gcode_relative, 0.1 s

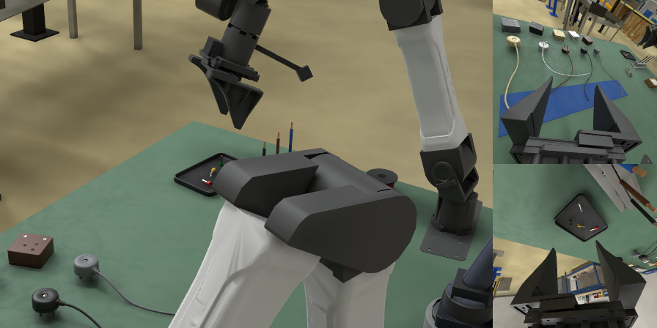R 459 -328 101, 26 32 -91, -67 74 6, 71. L 315 379 112, 74 -59 -32, -56 -80 19, 75. Camera -34 875 679, 32 -83 -46, -93 -38 4

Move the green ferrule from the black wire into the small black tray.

T1 G91 G1 X-2.6 Y-2.4 Z8.1 A0.0 B0.0 C0.0 S74.9
